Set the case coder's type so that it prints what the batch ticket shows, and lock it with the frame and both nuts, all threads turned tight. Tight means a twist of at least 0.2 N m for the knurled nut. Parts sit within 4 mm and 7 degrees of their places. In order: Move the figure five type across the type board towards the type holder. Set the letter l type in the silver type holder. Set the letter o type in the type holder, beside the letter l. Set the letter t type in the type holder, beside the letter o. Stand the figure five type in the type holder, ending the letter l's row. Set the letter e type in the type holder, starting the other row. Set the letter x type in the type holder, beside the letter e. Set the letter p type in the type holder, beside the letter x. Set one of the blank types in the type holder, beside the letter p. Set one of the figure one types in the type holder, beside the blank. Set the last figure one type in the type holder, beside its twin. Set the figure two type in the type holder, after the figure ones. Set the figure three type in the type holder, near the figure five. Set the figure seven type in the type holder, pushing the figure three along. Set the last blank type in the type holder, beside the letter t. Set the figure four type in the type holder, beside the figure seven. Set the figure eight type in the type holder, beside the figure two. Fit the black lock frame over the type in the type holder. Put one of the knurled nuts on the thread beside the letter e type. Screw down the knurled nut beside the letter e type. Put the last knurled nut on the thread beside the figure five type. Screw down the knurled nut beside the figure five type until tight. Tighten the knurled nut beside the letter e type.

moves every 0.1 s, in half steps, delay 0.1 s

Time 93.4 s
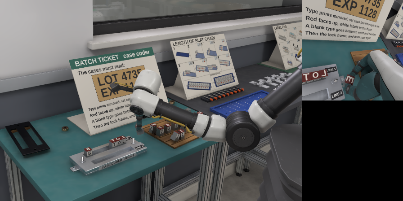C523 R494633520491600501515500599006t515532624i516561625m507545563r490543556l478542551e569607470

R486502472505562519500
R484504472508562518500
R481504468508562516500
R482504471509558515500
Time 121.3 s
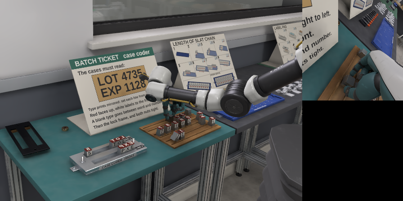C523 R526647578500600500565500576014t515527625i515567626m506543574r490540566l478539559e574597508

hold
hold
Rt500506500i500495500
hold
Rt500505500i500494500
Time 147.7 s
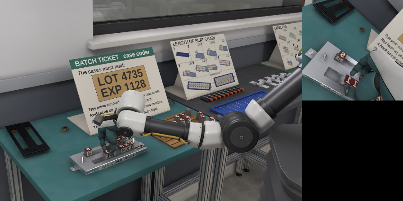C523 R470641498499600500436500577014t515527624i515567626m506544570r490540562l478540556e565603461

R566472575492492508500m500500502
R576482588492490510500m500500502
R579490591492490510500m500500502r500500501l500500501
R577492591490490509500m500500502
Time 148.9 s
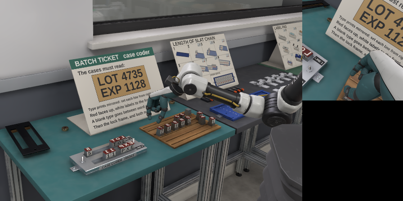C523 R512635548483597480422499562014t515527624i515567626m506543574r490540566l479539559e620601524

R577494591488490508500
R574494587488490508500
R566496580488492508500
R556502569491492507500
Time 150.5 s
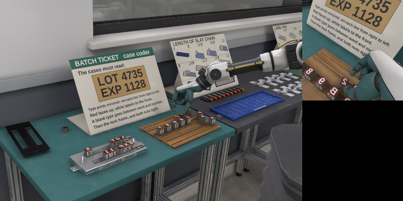C523 R534640575478591466416500554014t515527624i515567626m506543574r490540566l479539559e634569544

R495514491
R494516489
R496516490
R498512490
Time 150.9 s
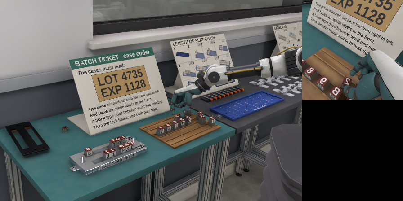C523 R533644573478591466416500554014t515527624i515567626m506543574r490540566l479539559e633576541

R499506493
R498502495
hold
hold
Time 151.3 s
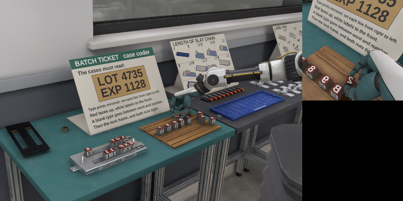C523 R533646573478591466416500554014t515527624i515567626m506543574r490540566l479539559e633578540

hold
Rt500504500i500494500
hold
Rt500504500i501494500
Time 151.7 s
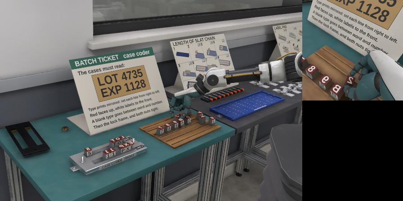C523 R533646573478591466416500554010t515529624i515564626m506543574r490540566l479539559e633578540

Rt500504500i501494500
Ri501495498
Rt501510497i502488496m500500498r500500498l500501498
Rt502518494i503482493m500500497r500500497l501500497
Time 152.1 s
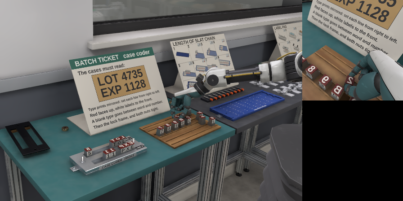C523 R533645573478591466416500554007t515530625i516561626m506543574r490540566l479539559e633578540

Rt502520493i503481493m500500497r500500497l501501497
R501484498t502520493i503480493m500500497r500500497l501501497
R501460498m500500497r500500497
R491436490i503480492m500500497r500500497l500500498
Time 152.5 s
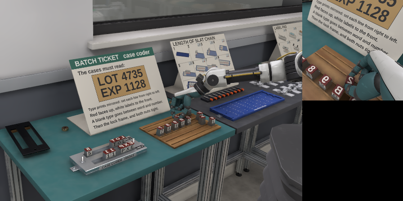C523 R533644573478591466416500554005t515532624i516560626m506544570r490540562l479540555e633574542

R475424472499502497500m500500497r500500497l500500498
R453434452497506497500
R431458437497508497500t503519493m500500497r500501497l500501498
R416480426497510497500
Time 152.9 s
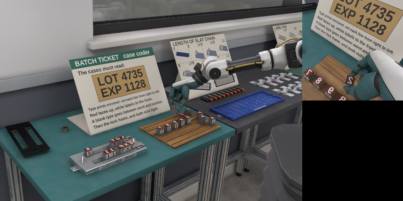C523 R527632567478591466417501556006t515532624i516560626m506544567r490540559l479540553e632573543

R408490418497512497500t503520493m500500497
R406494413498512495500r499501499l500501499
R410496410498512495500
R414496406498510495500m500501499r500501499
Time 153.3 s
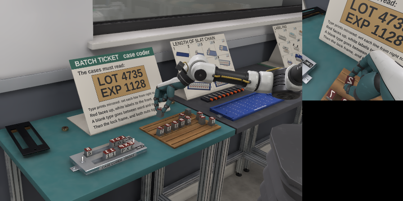C523 R509630552478591465422505562006t515531624i516559626m507544564r490541557l478542551e613599526

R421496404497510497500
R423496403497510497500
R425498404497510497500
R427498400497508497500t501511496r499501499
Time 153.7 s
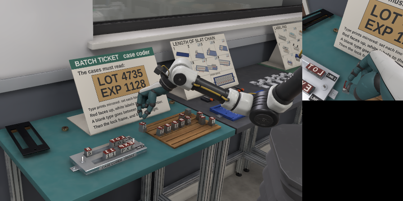C523 R493630534478591465427509567000t516540622i517550622m507545563r490542556l478542551e592610504

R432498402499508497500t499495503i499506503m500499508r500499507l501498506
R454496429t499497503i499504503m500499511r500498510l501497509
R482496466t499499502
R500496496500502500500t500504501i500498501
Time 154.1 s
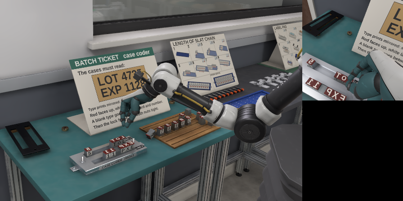C523 R482630518478591465430510570000t515537624i516554625m507543572r490540564l479539558e581611490

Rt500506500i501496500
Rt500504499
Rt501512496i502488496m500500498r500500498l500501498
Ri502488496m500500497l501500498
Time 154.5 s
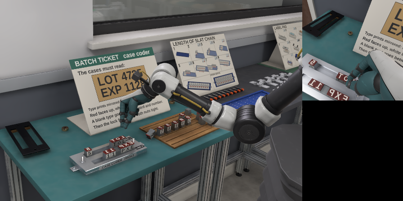C523 R482630519478591465430511571000t515541625i517553626m507544574r490540566l479539560e581611490

R504498500506498496500t501508497i501492497r500500498
R508498506513498490500t500497499i499503499m500499500r499500500
R514500512520496482500t500487500i498515500m500500503r500500502l500500501
R520502515527494477500t500485500i498520501
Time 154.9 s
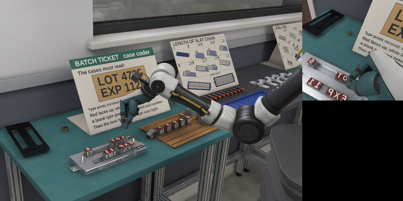C523 R483631519482593469430510571000t515539624i517552625m507543572r490540564l479539558e579610489

R523504518534492471500i499514500l500500501
R525506519539490469500l500500501
R524506521541490469500
R526508522542492468500
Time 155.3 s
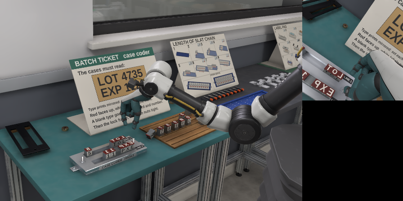C523 R488633524502600491428508569016t515525624i515569625m507544574r490540566l479539559e575609484

R528508522542494468500
R526508520541492469500
R526510522541492469500
R526512522541494469500
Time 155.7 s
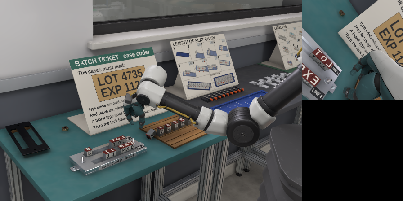C523 R493635530522596518425505566017t515525624i515569625m507544574r490540566l479539560e573609479

R528512522543494470500
R526512520540494471500
R525512519537494474500
R523512518535496478500
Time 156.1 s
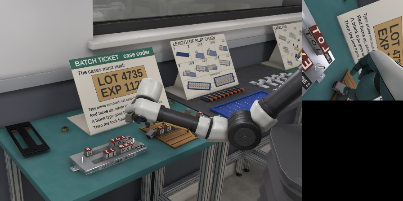C523 R499637536539581544423502564017t515525624i515569625m507544574r490540566l479539560e573610476

R520516515530496480500
R517518511524498484500
R510514506515498489500
hold
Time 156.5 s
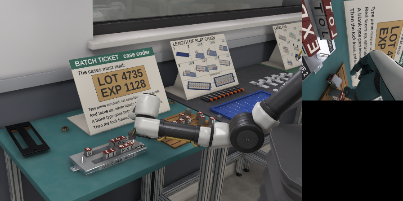C523 R503640539547566559422500563017t515525624i515569625m507544574r490540566l479539560e575611475

hold
hold
R503498499502500501500
R503502499503502499500
R503506499505504498500
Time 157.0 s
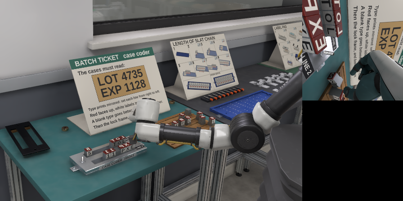C523 R503641540548564560422500562017t515525624i515569625m507544574r490540566l479539560e575611475

R503508499506504496500
R503510499506504496500
R503510499506504496500
R503510499503504497500
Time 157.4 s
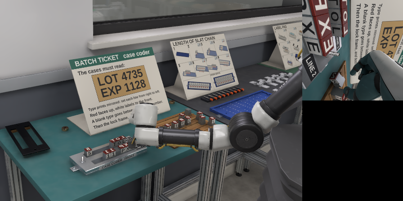C523 R503643540551560561424500565017t515525624i515569625m507544574r490540566l479539560e573610475

R503510499
R503508499
R503508499
R503508499
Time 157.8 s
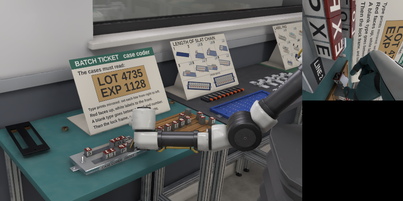C523 R503646540553559561425500566017t515525624i515569625m507544574r490540566l479539560e573609475

R501510498
R501510498
R502508496
R502508496
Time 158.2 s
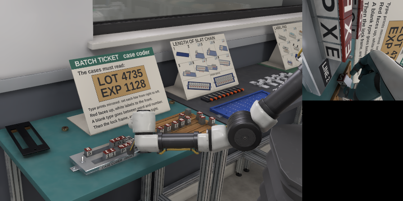C523 R503648540553559561425500566017t515525624i515569625m507544574r490540566l479539560e572609475

R502510496
R501510498
R501508498
R503506499
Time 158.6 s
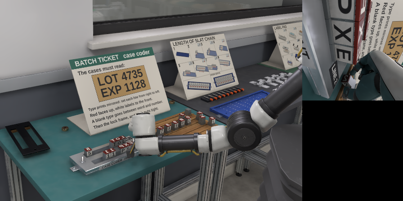C523 R503651540553559561425500566017t515525624i515569625m507544574r490540566l479539560e572609475

R503504499
R503502499
hold
hold
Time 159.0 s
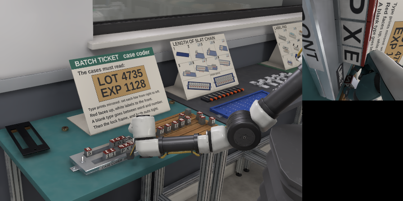C523 R504652540553559561425500566017t515525624i515569625m507544574r490540566l479539560e572609475

Rt500501500
Rt500505500i499496500
hold
Rt500505500i500496500
Rt500504500i500496500
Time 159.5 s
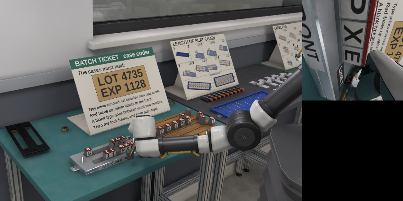C523 R504652540553559561425500566010t515530624i515565625m507544574r490540566l479539560e572609475

Rt500504500i500496500
Rt500504500i501496500
Rt501504499i501496499
Rt501511496i502488496m500500497r500500498l500500498
Rt502518493i503482493r500500497
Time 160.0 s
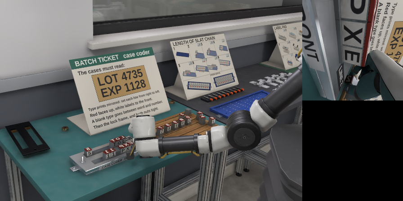C523 R504652540553559561425500566006t515532625i516563626m507544574r490540566l479539560e572609475

Rt502519493i503481493m500500497r500500497l501500497
R501480498m500500497r500500497l501501497
R501456498m500500497r500500497
R502428496499500502500m500500497r500500497l500500498
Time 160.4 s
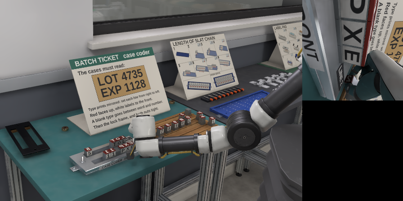C523 R504650540553559561425500566005t515533624i516561625m507544570r490540562l479540556e573609475

R503410493496500505500m500500497r500500497l500500498
R505420489487498510500
R507448483477496519500m500500497r500501497l500501498
R510476480470496524500
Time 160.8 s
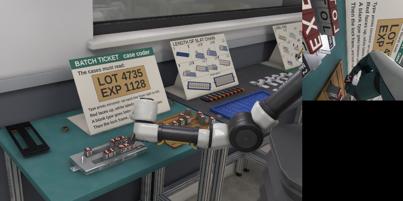C523 R504636539549565558424500565005t515533624i516561625m507544567r490540559l479540554e575611474

R510486480470496526500m500500497l500501498
R510490480467496527500
R510492480467494527500m500501498r499501499l500501499
R510492480467494527500
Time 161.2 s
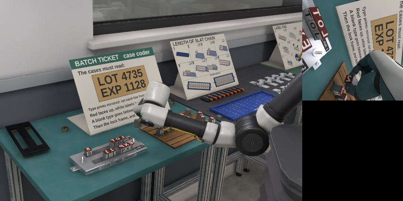C523 R505635535534584543422500563005t515533624i516561625m507544563r490541557l478541551e581614476

R510494480466494525500
R510494482466496525500r500502499
R508494482466496525500
R510494480466496525500
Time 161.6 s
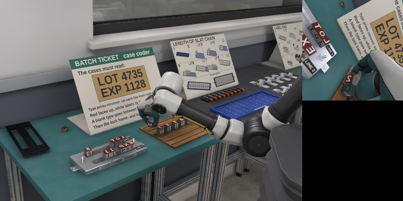C523 R506635531517596523420499560006t515533624i516561625m507545562r490543556l478542551e588617482

R510494480466494525500
R510496482464494524500
R510496482464494524500
R510496482464496524500
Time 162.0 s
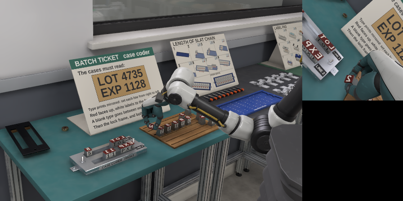C523 R507635527500600500418500557006t515533624i516561625m507545562r490543556l478542551e598617491

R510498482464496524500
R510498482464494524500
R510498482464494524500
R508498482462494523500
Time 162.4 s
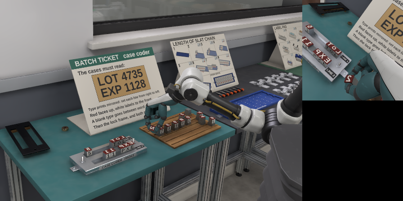C523 R508635523485596477416500554006t515533624i516561625m507545562r490543556l478542551e611615504

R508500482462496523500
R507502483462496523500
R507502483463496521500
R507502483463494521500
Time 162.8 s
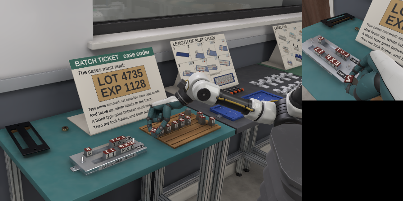C523 R509635518472584453414500551000t516540622i517553623m507545562r490543556l478542551e623609514

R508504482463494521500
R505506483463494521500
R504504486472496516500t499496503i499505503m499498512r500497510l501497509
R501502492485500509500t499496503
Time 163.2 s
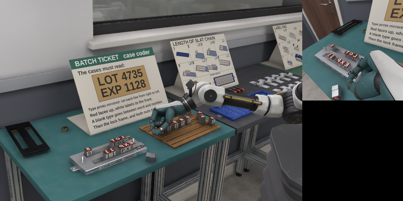C523 R510635514464565433412500547000t516542621i517552622m507545563r490543556l478541551e628605519

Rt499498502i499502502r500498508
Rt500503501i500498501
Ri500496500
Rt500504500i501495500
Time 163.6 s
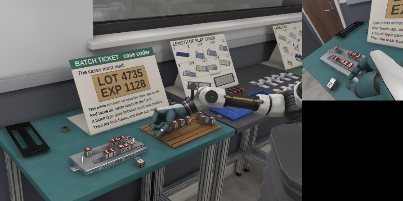C523 R510636514462562431412500548000t515540624i516555626m506543574r490540566l479539560e629605519

Rt500503499i500497499
R498494499506496496500t500499499i500500499
R494490500514490493500t500490500i499509500
R491484501524482488500t500484500i499515500
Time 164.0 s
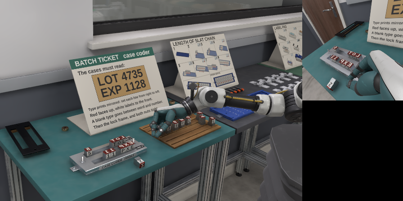C523 R510635514464564432411500546000t515540624i516554625m506543574r490540566l479539560e628605519

R489482500531478487500t500484500i499515500
R487480501538474486500
R487480501540472486500t500496500
R487478499542470487500
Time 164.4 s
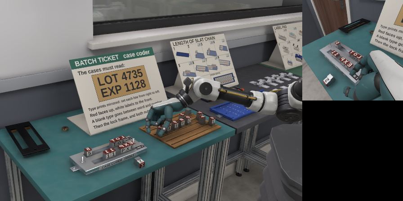C523 R508633515480580443405499532018t515524624i515570625m506543574r490540566l479539560e618606518

R487480499543470490500
R487480499544470492500
R490482498544472494500
R490480498545472495500
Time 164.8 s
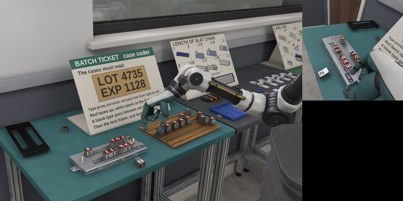C523 R506631516495594466401499512019t515523624i515570625m506543574r490540566l479539560e607609512

R490480498545472497500
R490482498545470501500
R493484497544470503500
R494484498543472505500
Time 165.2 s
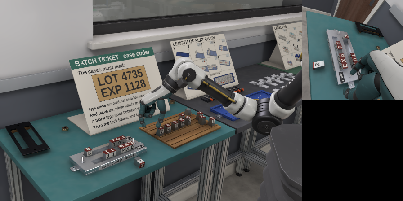C523 R505628517500600495400499492019t515523624i515570625m506543574r490540566l479539560e598612504

R494484498543472507500
R496488498542472509500
R496494498539474510500
R498510499533478509500
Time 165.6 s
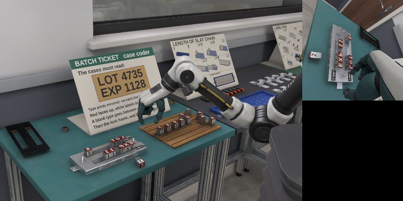C523 R503625519493597523404499473019t515523624i515570625m506543574r490540566l479539560e596615496

R499524497525484508500
R501522498516490504500
R501510498
hold
